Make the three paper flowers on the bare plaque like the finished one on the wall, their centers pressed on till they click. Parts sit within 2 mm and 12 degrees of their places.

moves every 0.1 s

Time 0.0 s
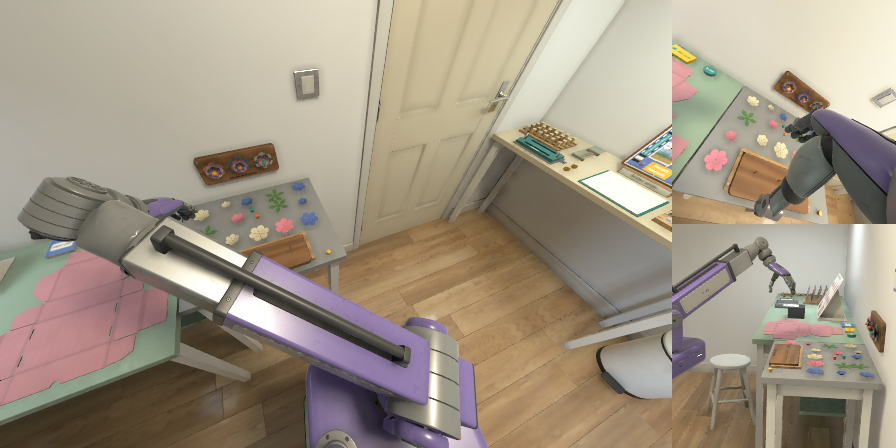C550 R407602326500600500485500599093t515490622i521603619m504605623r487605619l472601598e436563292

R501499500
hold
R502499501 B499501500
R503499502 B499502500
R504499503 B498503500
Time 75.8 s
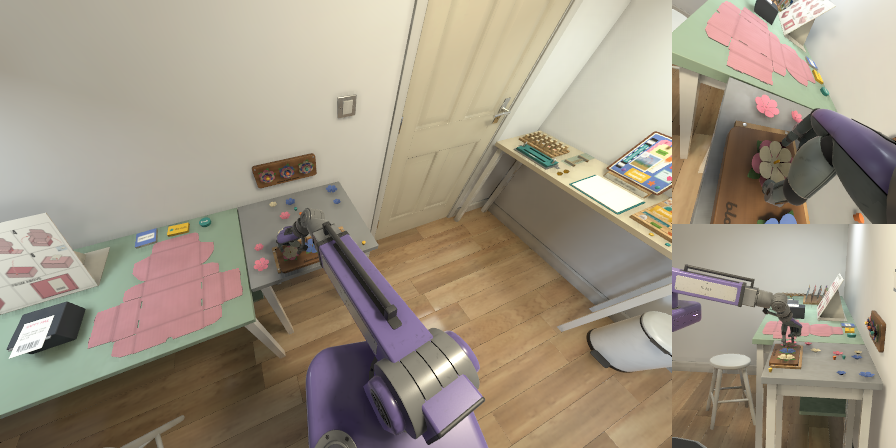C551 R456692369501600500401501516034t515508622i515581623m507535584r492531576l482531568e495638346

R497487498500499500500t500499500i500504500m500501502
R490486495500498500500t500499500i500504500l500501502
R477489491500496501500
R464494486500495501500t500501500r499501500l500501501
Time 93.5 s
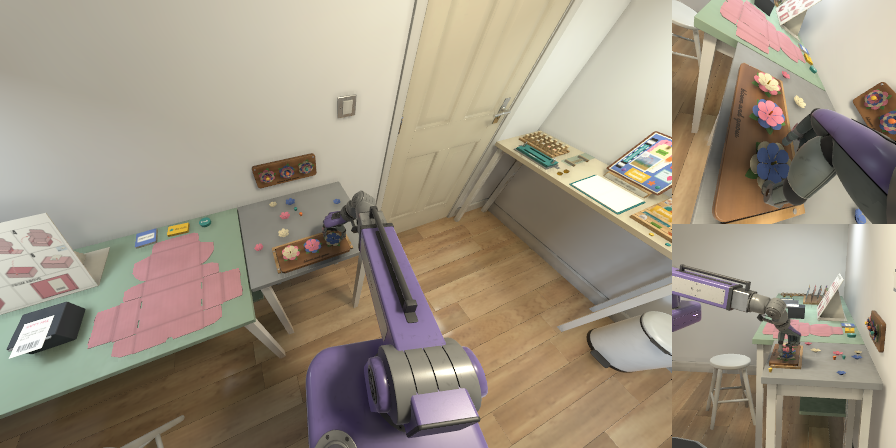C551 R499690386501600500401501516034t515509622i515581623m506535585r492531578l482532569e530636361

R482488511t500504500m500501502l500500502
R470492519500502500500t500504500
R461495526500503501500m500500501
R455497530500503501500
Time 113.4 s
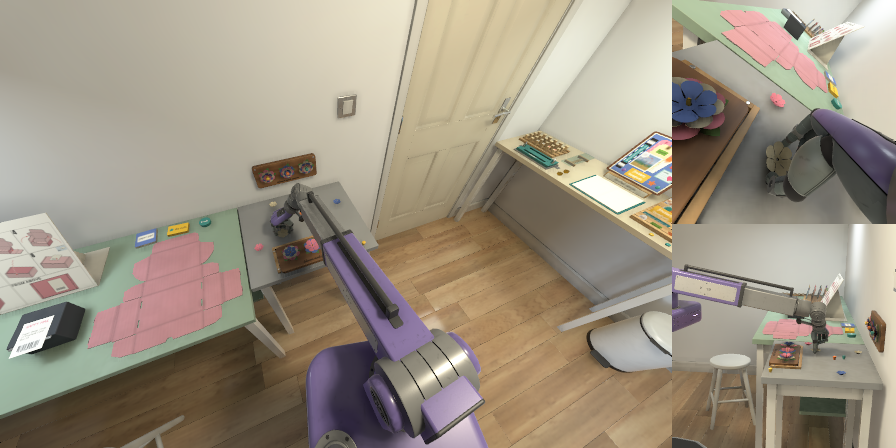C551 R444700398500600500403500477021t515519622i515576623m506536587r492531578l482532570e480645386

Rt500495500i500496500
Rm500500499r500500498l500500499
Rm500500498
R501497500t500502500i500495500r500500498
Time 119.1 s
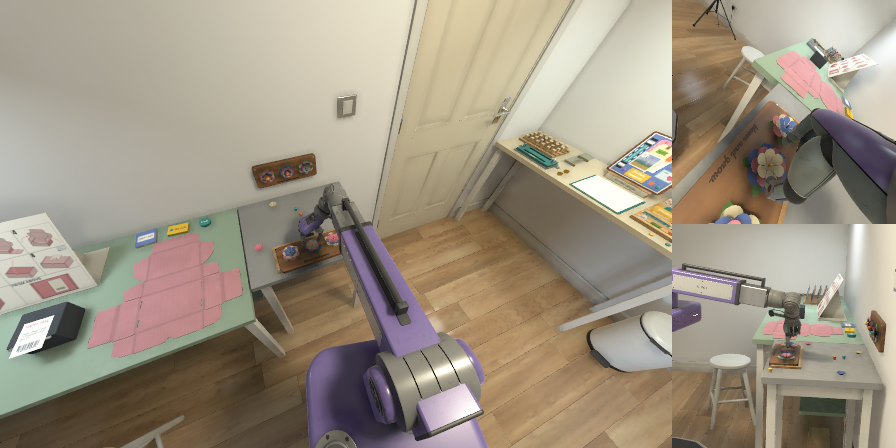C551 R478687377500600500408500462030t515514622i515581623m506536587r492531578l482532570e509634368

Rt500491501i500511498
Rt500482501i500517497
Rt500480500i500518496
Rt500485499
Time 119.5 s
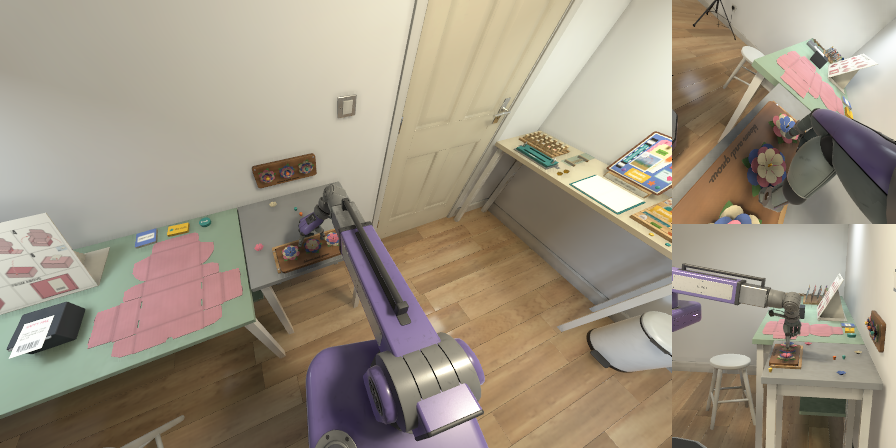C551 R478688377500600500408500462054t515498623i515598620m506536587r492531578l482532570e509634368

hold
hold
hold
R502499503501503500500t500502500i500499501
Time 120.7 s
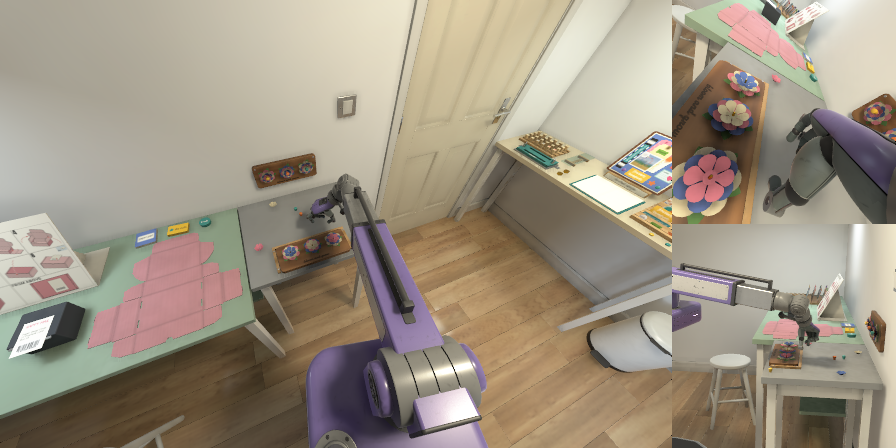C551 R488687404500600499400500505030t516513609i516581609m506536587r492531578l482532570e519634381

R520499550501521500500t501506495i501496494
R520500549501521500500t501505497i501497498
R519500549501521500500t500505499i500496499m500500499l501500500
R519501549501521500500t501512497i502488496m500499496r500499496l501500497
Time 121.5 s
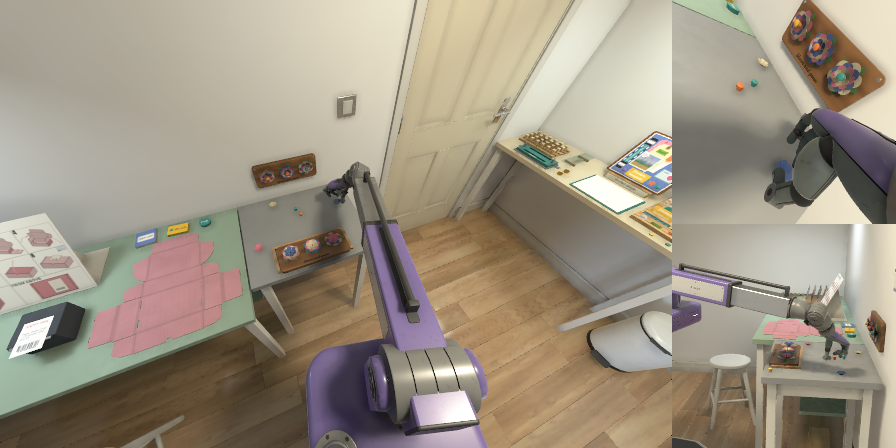C551 R502692442500600499419500558021t516520605i517576605m506537586r491531578l482532570e529637404

R511521529501519499500
R507519516501514500500
R503513506501509500500
R501507500
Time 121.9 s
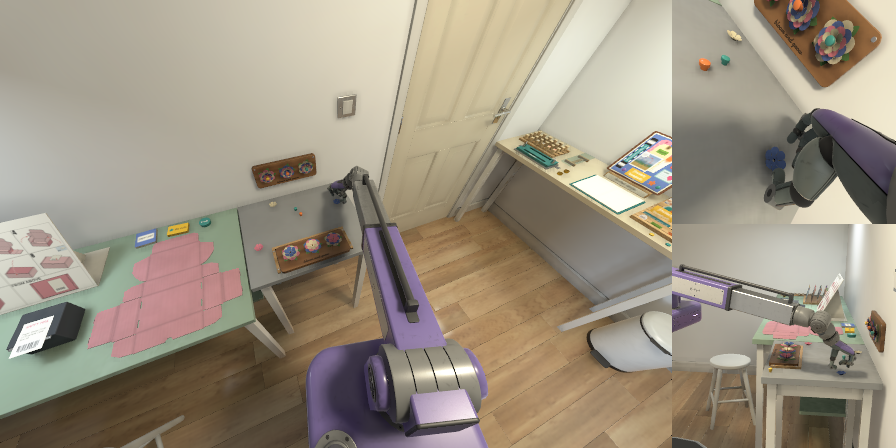C551 R505698449500600499429500571021t516520605i517576605m506537587r491531578l481532570e529644407

hold
hold
hold
R500502499
R500506499501501500500
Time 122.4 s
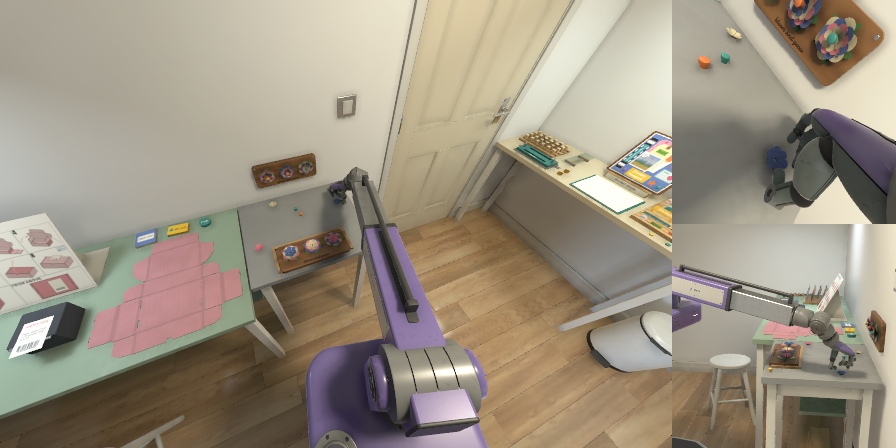C551 R505699448500600500430500571021t516520605i517576605m506537587r491531578l481532570e529645407

R500509500
R501510499t500501499i500498500
R501509499t501504498i501495500
R501507499t501504499
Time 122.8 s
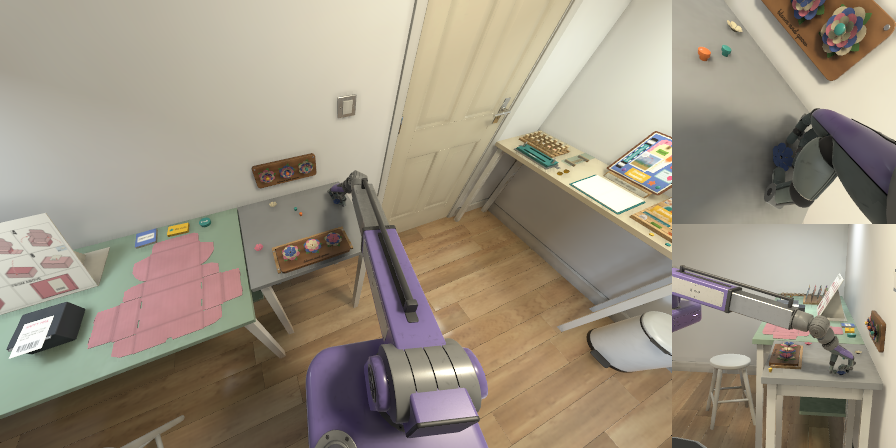C551 R505704448500600500431500572019t517521605i517574605m506536587r491531578l481532570e529648406

R500504499t501505499i501495500
R500502499t500504500i500495500
Rt500499500i499500500
Rm500499499r500500499l501500500
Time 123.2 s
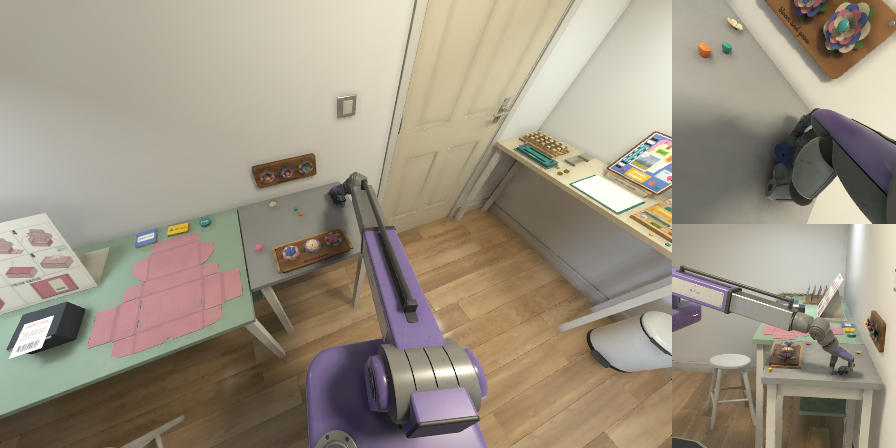C551 R504705449500600501431500572014t517524604i517571605m507536587r491531578l481532570e529649406

Rm500499498r500500498l501500499
R501499499t500501500i500499500
R501494499r500499498l501500499
R501486499
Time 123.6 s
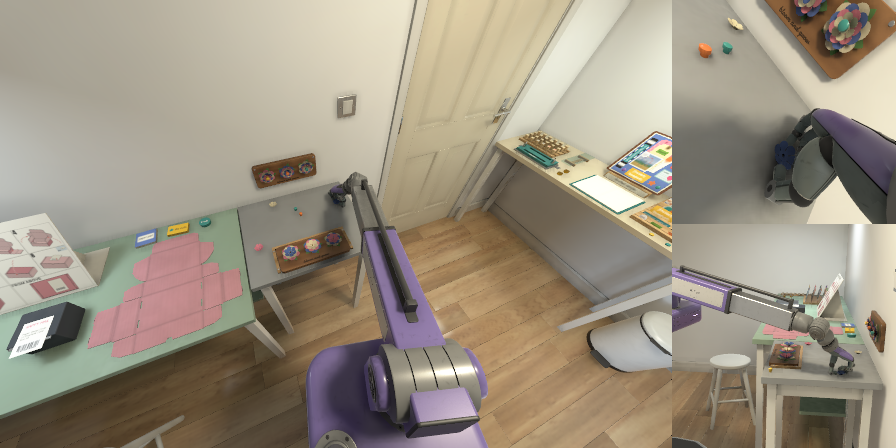C551 R505704448500600500431500572014t517524604i517571605m507536585r491531577l482532569e529649406

R499474495500504500500m500500499
R497466489500509500500
R494466481500515500500i500499500r500500499
R492473474500519500500
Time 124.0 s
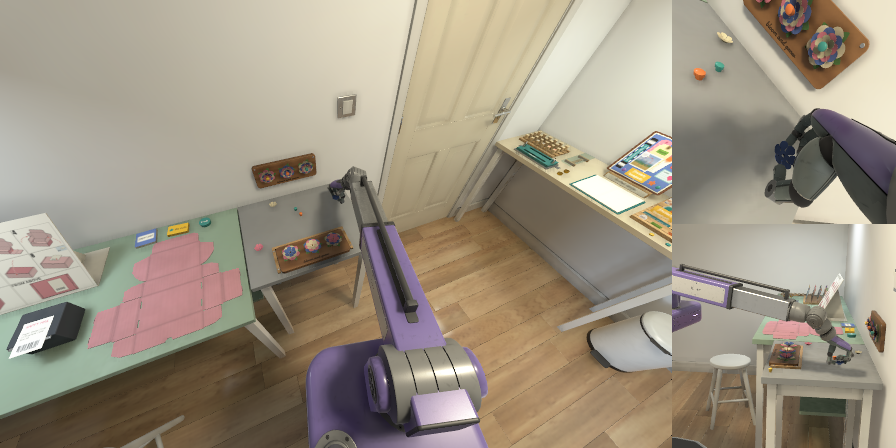C551 R503693445500600500439500579014t517524604i517571605m507536584r491531577l482532569e526639400

R490483468500520500500
R488489465500520500500
R488494464500520500500
R488496463500520500500i500498500
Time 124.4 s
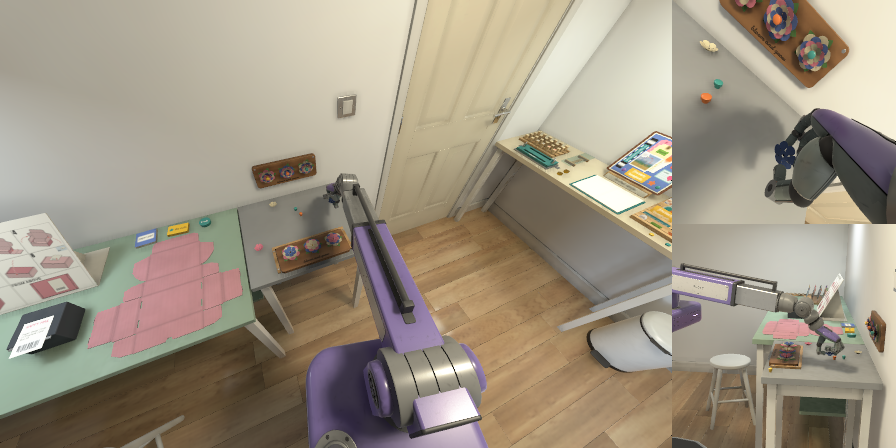C551 R499688432500600500463500593014t517524604i517571605m507536584r491531576l482532569e517635383

R488498462500520500500
R487499463500520500500
R487500463500520500500
R488499463499520500500
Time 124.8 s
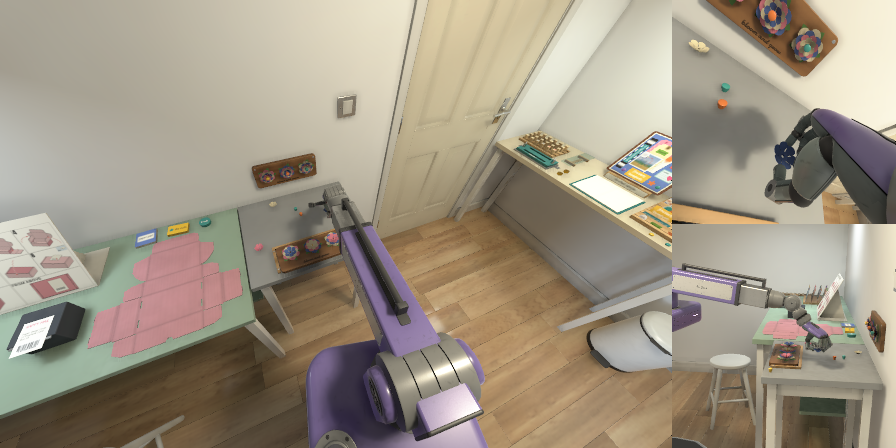C551 R494688418500600501489500599013t517524604i517570606m507536584r491531576l482532569e508635366

R488499463499520500500
R488499464500520500500
R488499464500520500500
R488499463500521500500
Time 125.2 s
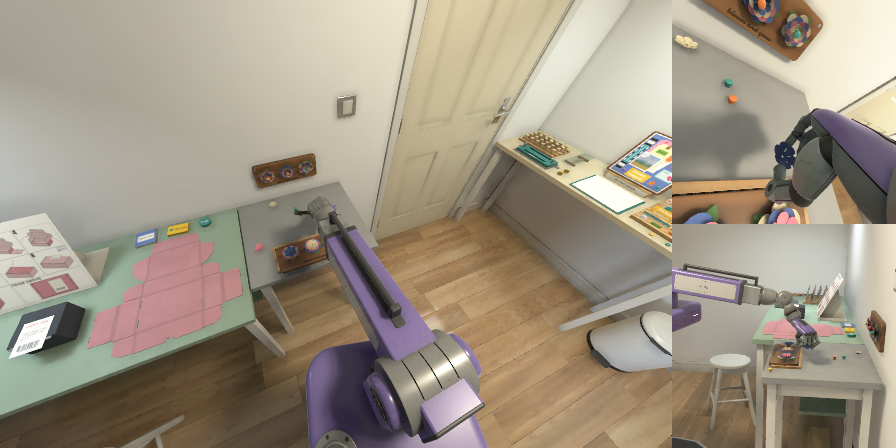C551 R489688403500600500517499599013t517524604i517570606m507535584r491531576l482532569e498634352

R488499463499521500500
R488500463499521500500
R488500464499520500500
R488500465499520500500
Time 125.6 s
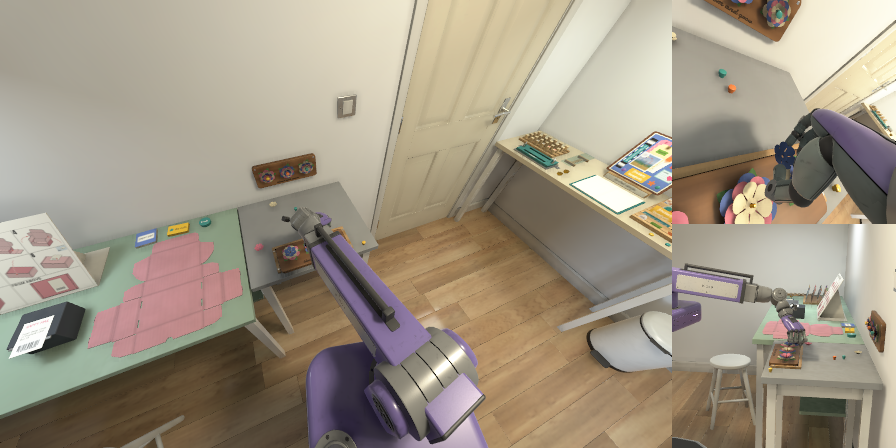C551 R484688389501600500543499590013t517524604i517570606m507535584r491531576l482532569e488634341

R490500470499519500500
R492500475499517501500t500501499
R495500482499512500500
R497500488499508500500t500501500
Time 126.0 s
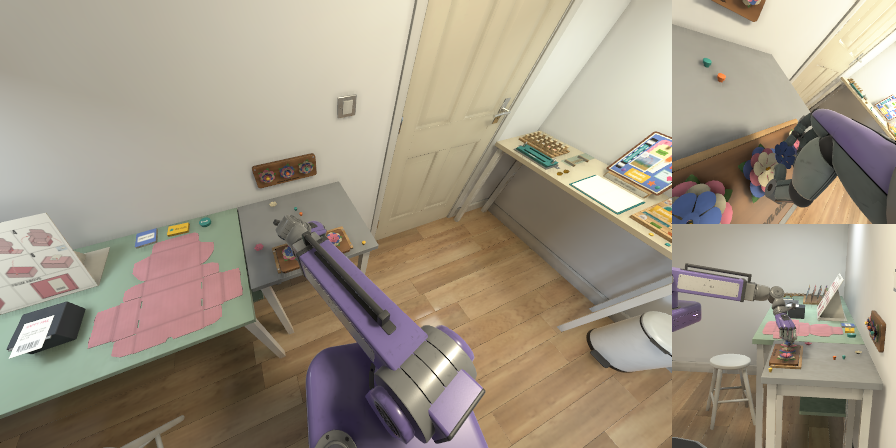C551 R480688380500600501561499579013t517524604i517570606m507535584r491531576l482532569e481634335

R498500495499504500500
R500499498
hold
R501499500
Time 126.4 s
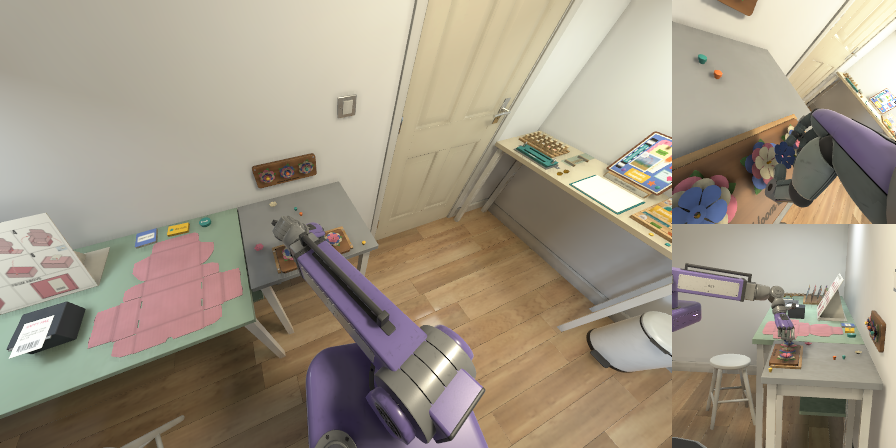C551 R480688377501600500565500576013t517525604i517570606m507535584r491531576l482532569e480634334

hold
hold
hold
R501500500
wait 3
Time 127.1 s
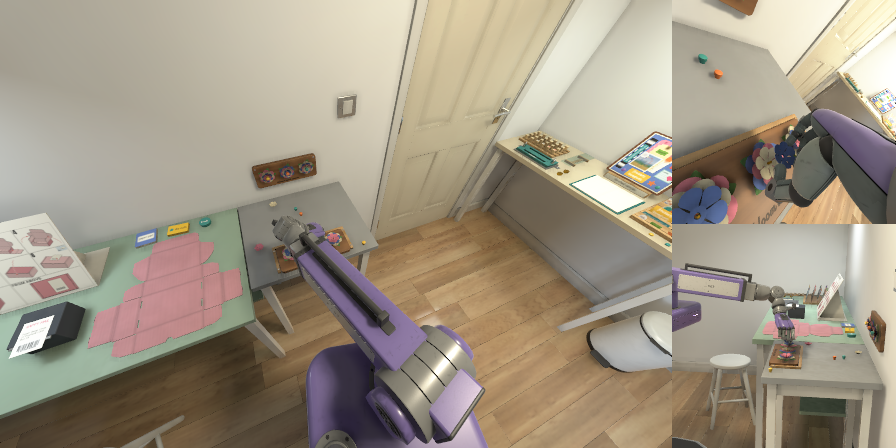C551 R480688378500600499565500576013t517525604i517570606m507535584r491531576l482532569e480634335

R500507499
R499513499i500498499
R499514499
R500510500
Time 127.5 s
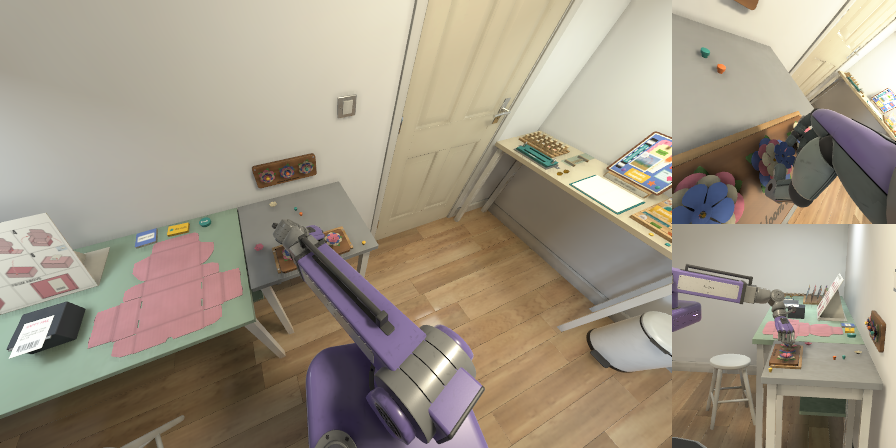C551 R479693377501600500565500576012t517525604i517569605m507535584r491531576l482532569e479637335

R501507500500501501500
R501505500
R501504500
R501503499
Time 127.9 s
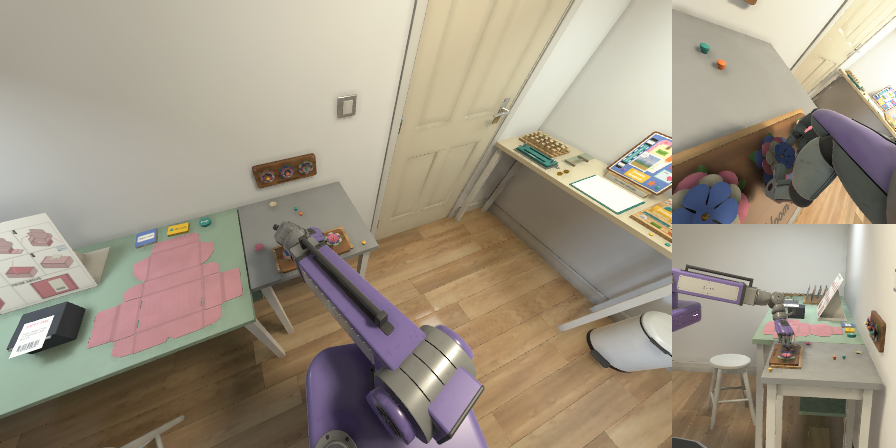C551 R479695378500600499566500575012t517525604i517569605m507535584r491531576l482532569e479640335

hold
R500500500
hold
hold
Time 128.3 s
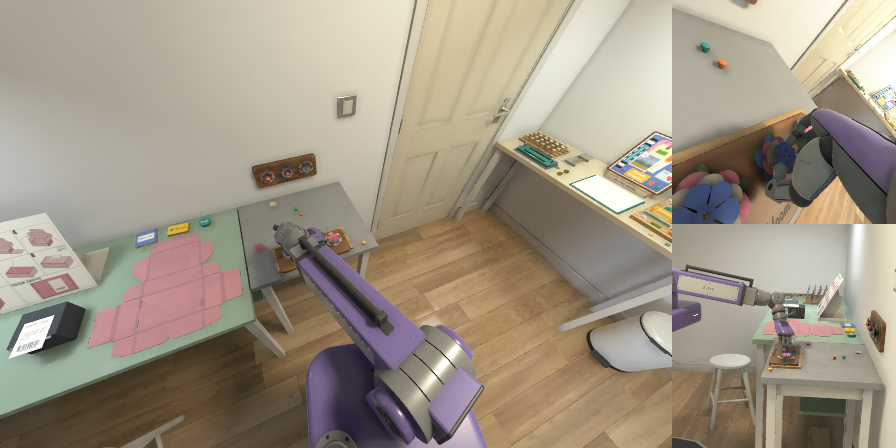C551 R479696378500600499566500575012t517525604i517569605m507535584r491531576l482532569e479640335

hold
Ri500499500
R501499500i500500499r500499500l501500500
Rt500499500i500501500r500499500l501500500
Ri500501500r500501500l500500501
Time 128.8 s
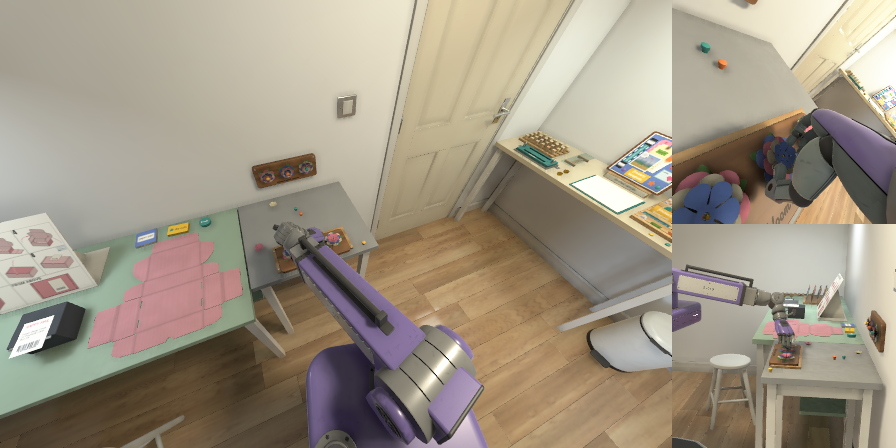C551 R479695378500600499566501575012t517525604i517569605m507535584r491530577l482531568e479640335

Rt500498500i500501500r500501500l500500501
Rt500498500i500502500l500501500
Rt499496501i499504500l500500499
R501498499t499498500i499502500
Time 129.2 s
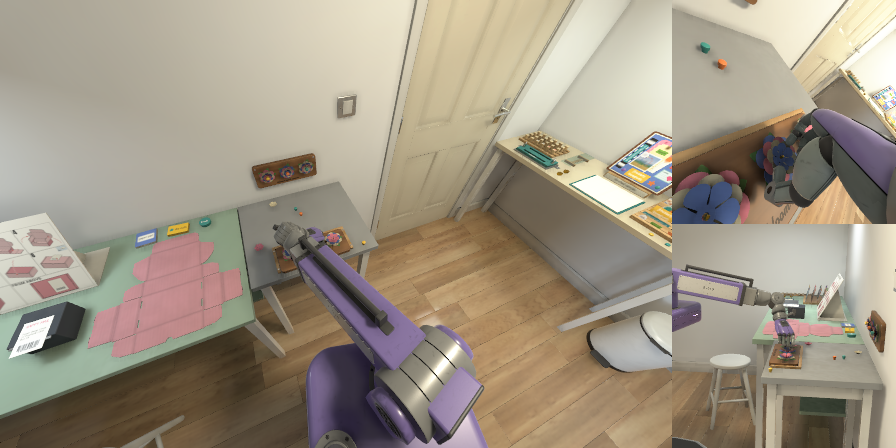C551 R479695378500600500566500575017t517521605i517572605m507535584r491531577l482532568e479640335

R501494499t499496501i499505500l500500501
R499490500t500498501m500500502
R489489500m500501502r500500501l500501502
R477492500m500501502
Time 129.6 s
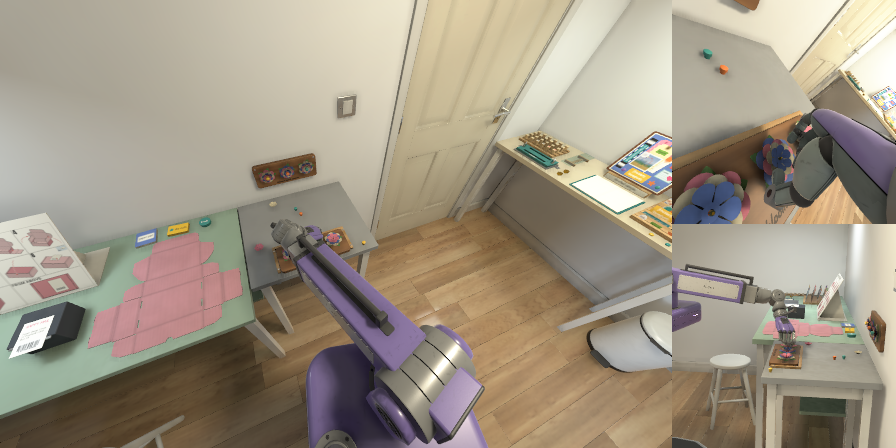C551 R476692377500600499566501575022t516519606i516576605m507536586r491531578l481532569e478638335

R462495501
R452497501l501500501
R446498501
R445499501
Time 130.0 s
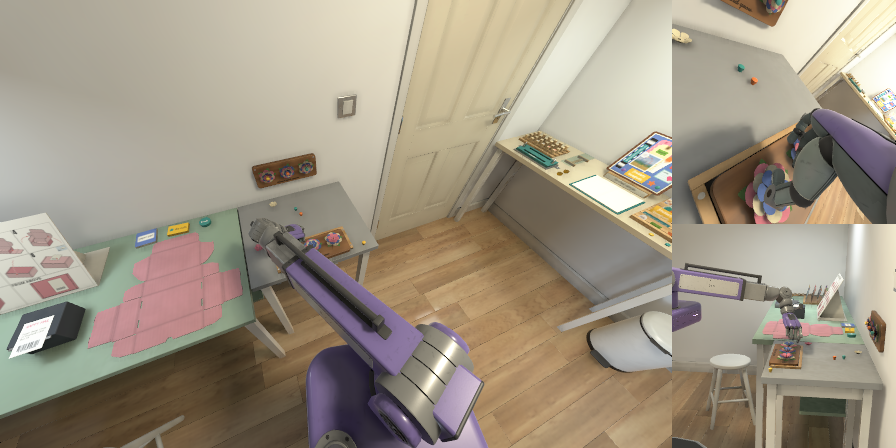C551 R460691378500600500566500575022t516519606i516577605m507536586r491531578l482532570e462637337

R444499501
R444500501
R445500501
R446502501
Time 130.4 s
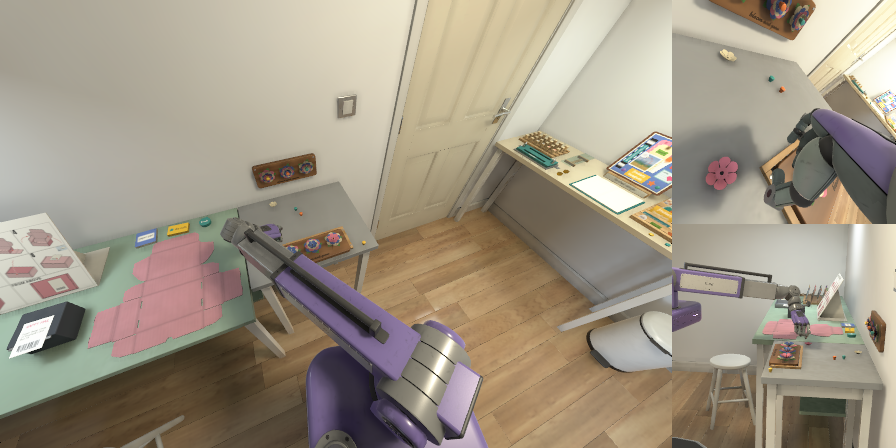C550 R430691380500600500566500575022t516519606i516577605m507536586r491531578l482532570e434637341

R452509501
R462515501
R478517500
R490515500
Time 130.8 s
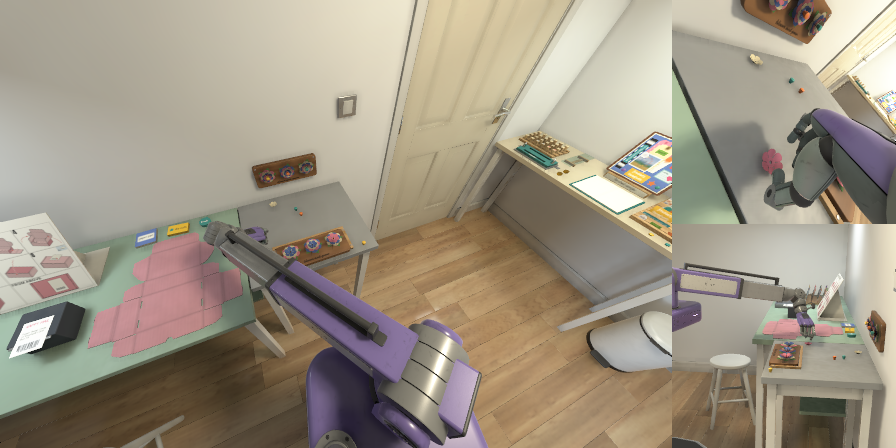C550 R414697380500600499566500576022t516519606i516577605m507536586r491531578l482532570e419641342

R499509499
hold
R501499500501501500500
hold
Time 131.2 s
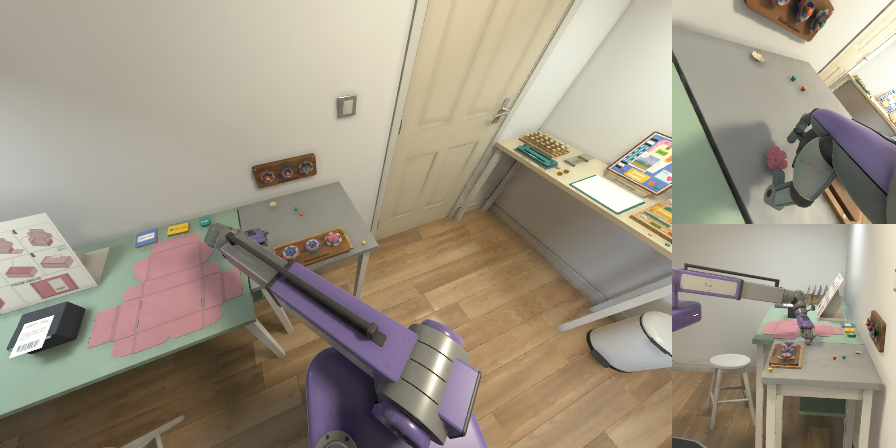C550 R414698380500600500566500575022t516519606i516577605m507536586r491531578l482532570e418644342

R500499500500500500500
hold
hold
R501502500
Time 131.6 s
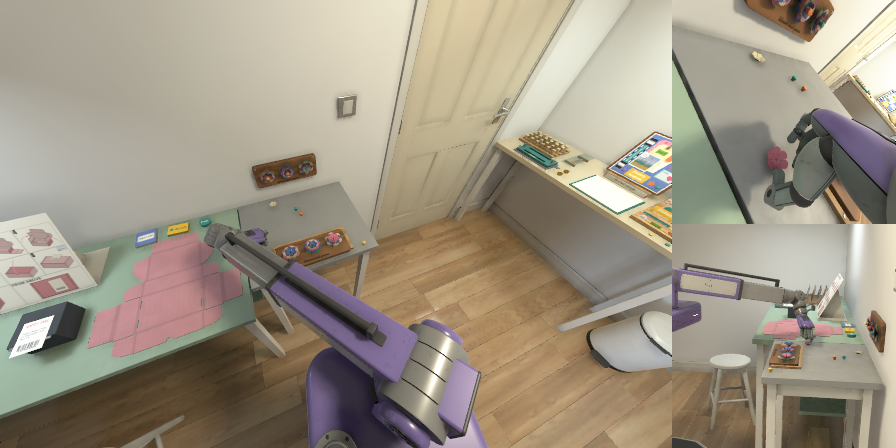C550 R413698380500600500566500575022t516519606i516577605m507536586r491531578l482532570e418644342

R501506500
R501509500
R501510499t500502499i500499500
R502510499t501504498i501496500
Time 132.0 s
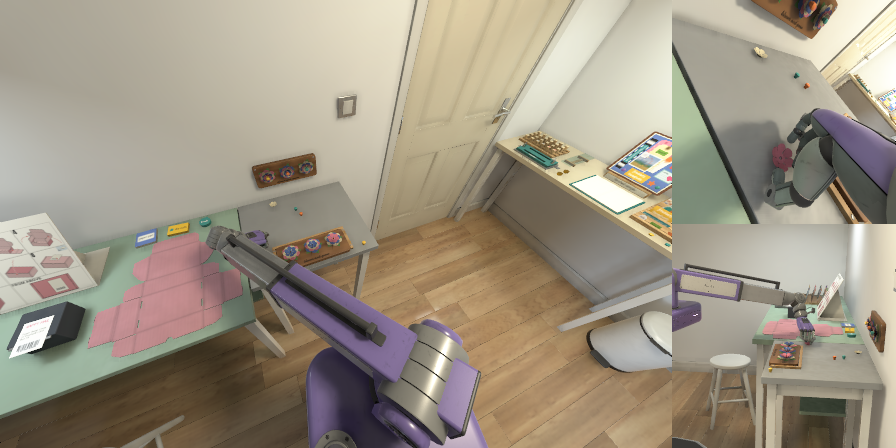C550 R413702380500600500566500575022t516520606i516576605m507536586r491531578l482532570e418646342

R501507499t501504498
R501504500t500505499i500496500
Rt500505500i500496501
R501500500i500496500
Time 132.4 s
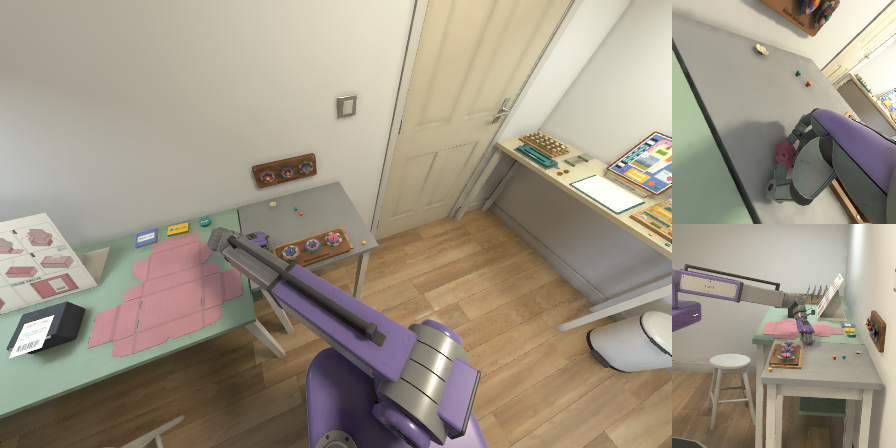C550 R414704380500600500566500575013t517526604i517572605m507536586r491531578l482532570e418648342

Rt500499500i500500501r500500499
Ri500500499m500499499r500500498l500500499
R501500499
R501494499i500499500r500499498l501500499
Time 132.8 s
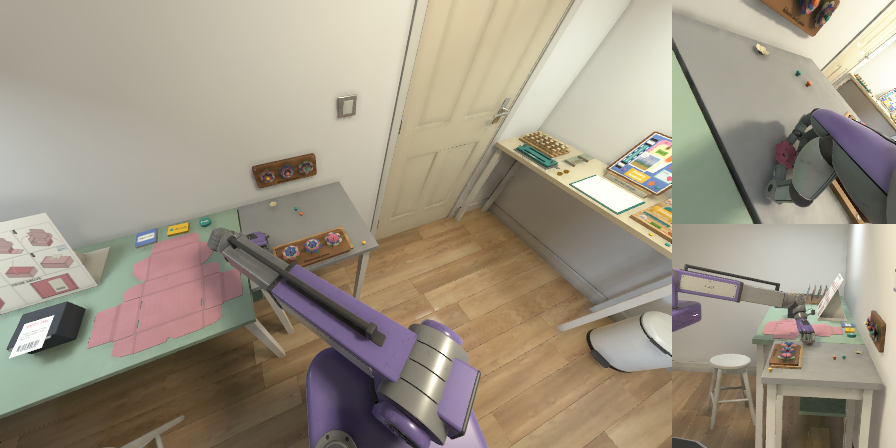C550 R414704380500600500566500575014t517524604i517572604m507536585r491531577l482532569e418649342

R502485499t500501500m500500499
R506472498
R514464496r500500499
R529465493
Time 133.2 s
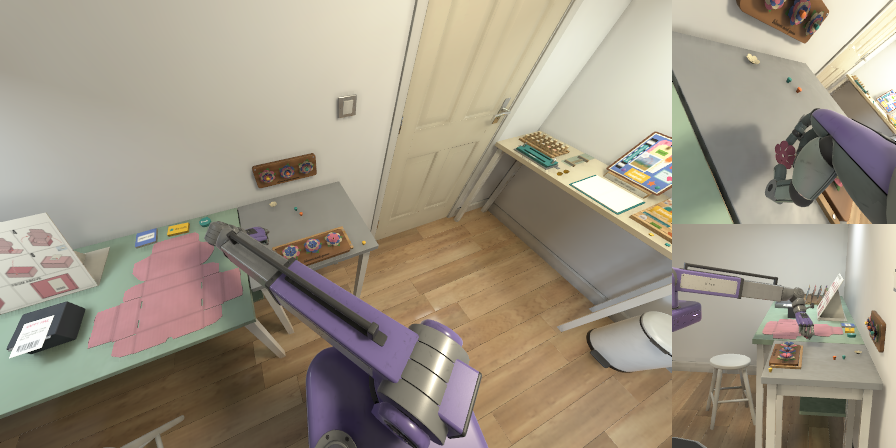C550 R416695379500600500566500575014t517524604i517572605m507536584r492531577l482532569e421641341

R542473489
R552483486
R556492485500499500500r500500499
R555497486
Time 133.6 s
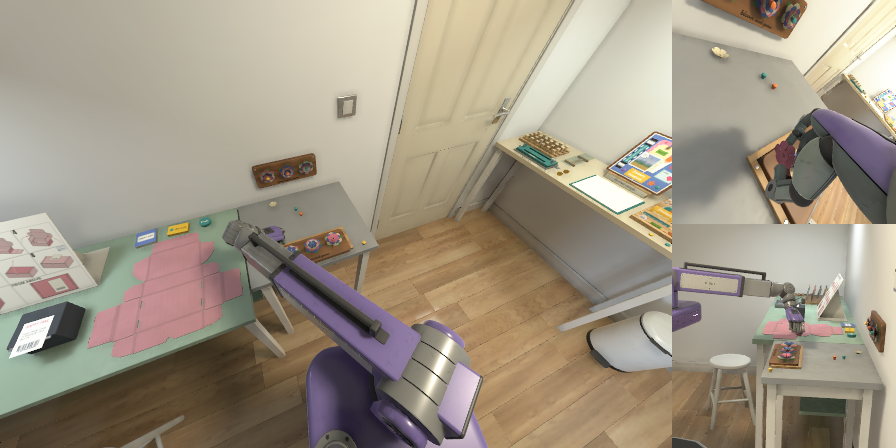C550 R437688374499600500565500576014t517525604i517572605m507536584r492531576l482532569e439634335

R550499488i500499500
R538499490
R525499493
R512499497
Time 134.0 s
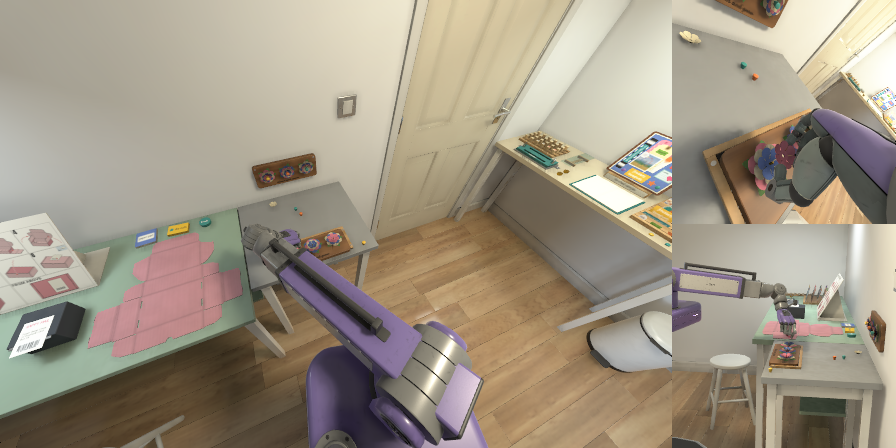C551 R457688369500600500565500576014t517525604i517571605m507536584r492531576l482532569e460634329

hold
R501500500
hold
hold
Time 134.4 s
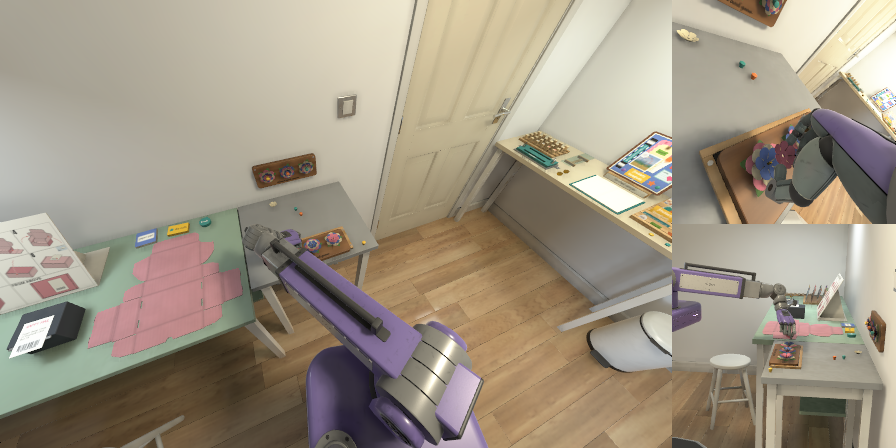C551 R458688369500600500565500576013t517525604i517571605m507536584r492531576l482532569e461634329

R499506499
R498513498500501500500
R498514498
R499511499
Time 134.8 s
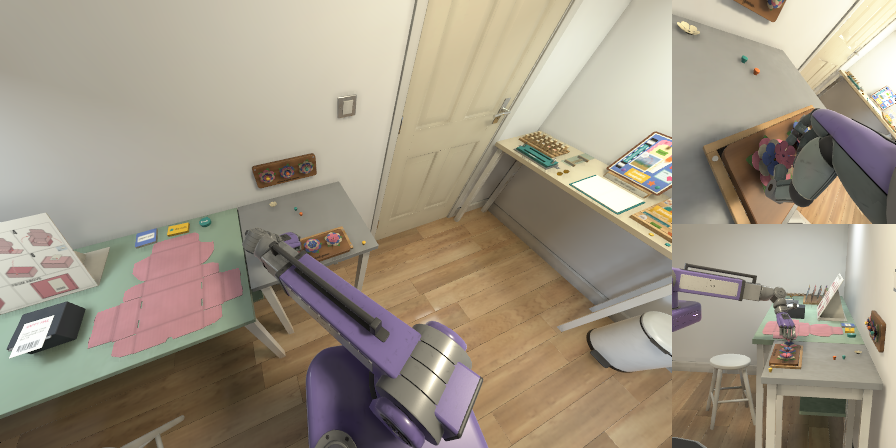C551 R457692369500600500566500575013t517525604i517571605m507536584r492531576l482532569e460638329

R500507500
R501505500
R501504500
R501503499
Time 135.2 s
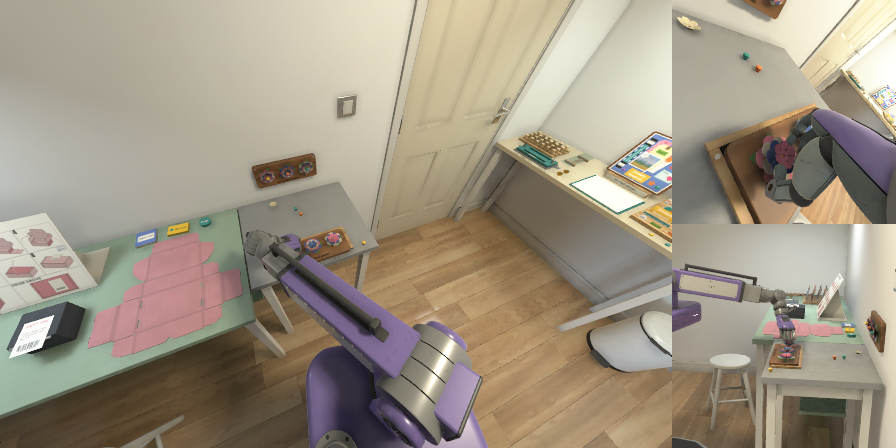C551 R457695369500600500566500575013t517525604i517571605m507536584r492531576l482532569e460640329

hold
R501500500
R501500500
hold
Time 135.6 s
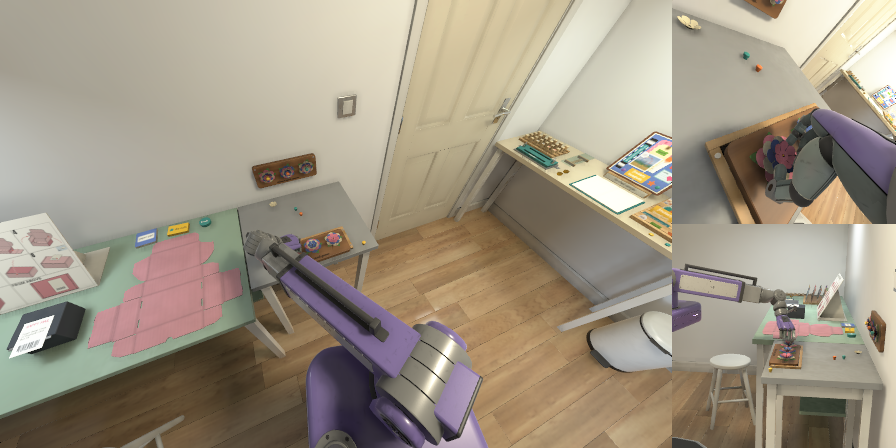C551 R457695369500600500566500575013t517525604i517571605m507536584r492531576l482532569e460640329

hold
R501499500
hold
Rt500499500r500500501
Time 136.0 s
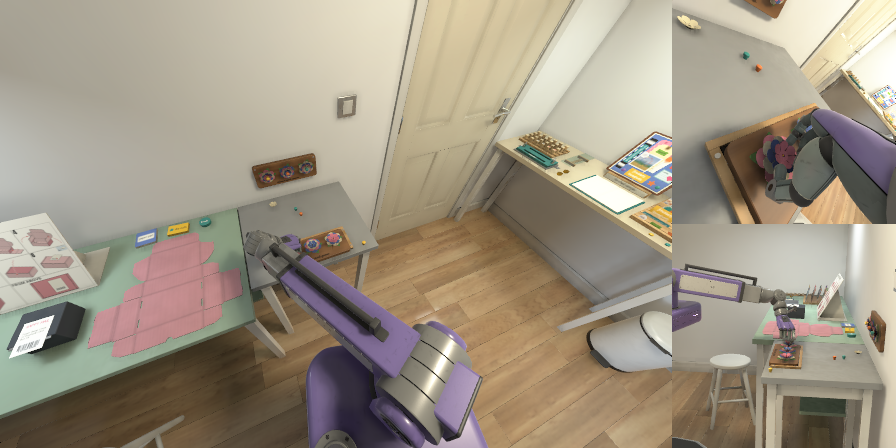C551 R457695369500600500566500575013t517525604i517571605m507536584r492531576l482532569e460640329

Ri500501500r500500499
Rt500499500r500500499
Rt500498500i500502500
Rt500497501i500503500
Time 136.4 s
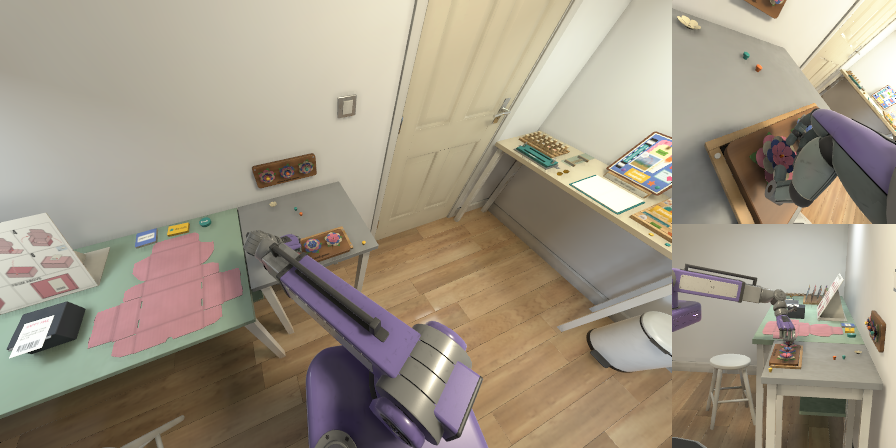C551 R457695369500600500566500575016t517523604i517572605m507536584r492531576l482532569e460640329

R501498500t500499500
R501494500t499497501i499505500
R500489502i499503500r500500501
R496489511500497500500m500500501l500500501
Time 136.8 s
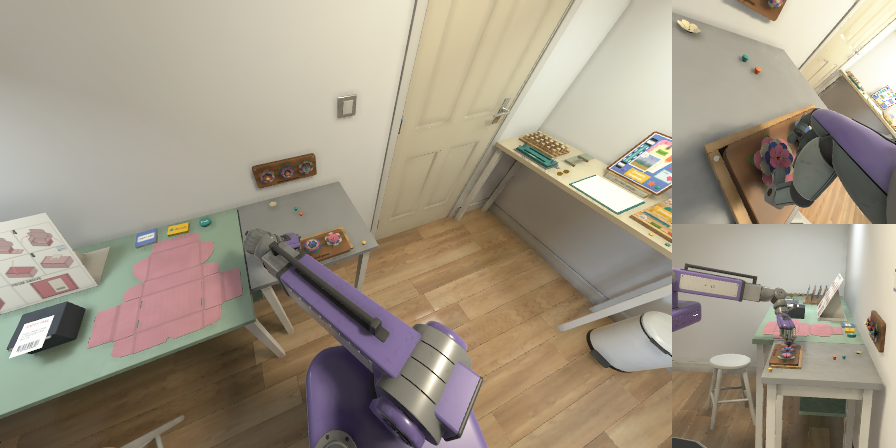C551 R457693369500600500566500575021t516520605i516577605m507536584r492531577l482532569e460639329

R490491523500494500500t500499500m500501502l500501502
R485495537500491500500i500499500
R481497546500488500500
R479499550501486501500
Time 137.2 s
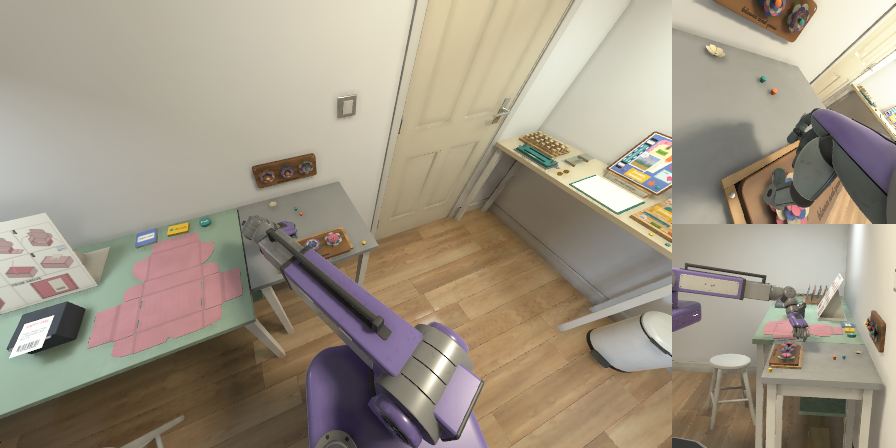C551 R450691384501600499555501584021t516520605i516576605m507536586r492531578l482532570e456637340

R479499551501486501500
R479499552501486501500
R479499552501486500500
R479499551501485500500
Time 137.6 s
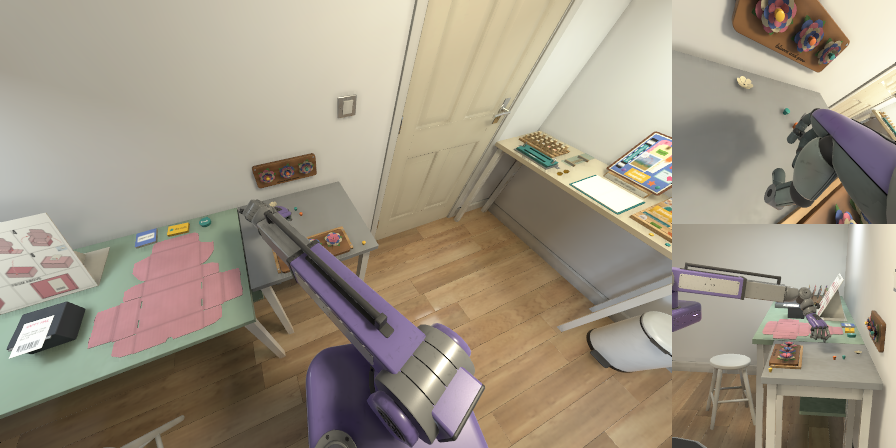C551 R442691404501600499538500592021t516520605i516576605m507536586r492531578l482532570e451637357

R479499551501485501500
R479500552501485501500
R479501552501486501500
R478503552501486501500
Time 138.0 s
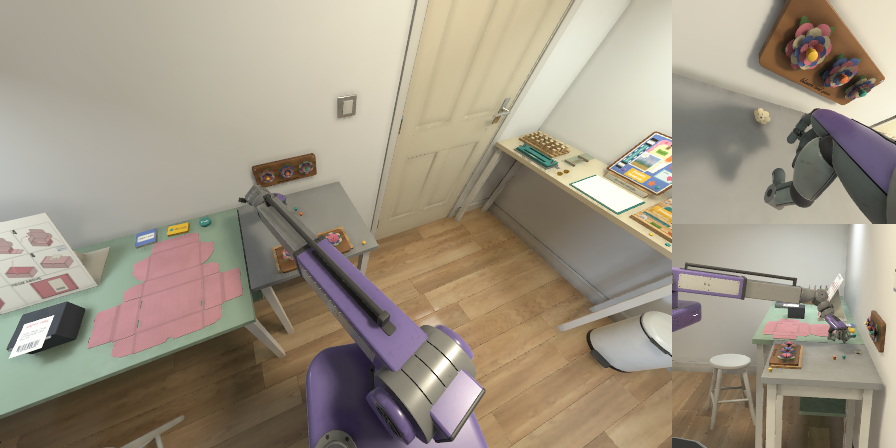C551 R434692422501600499522500598021t516520605i516576605m507536586r492531578l482532570e447638375

R479506550500485501500
R482511544500485500500
R485514535501486500500
R491514524501490501500
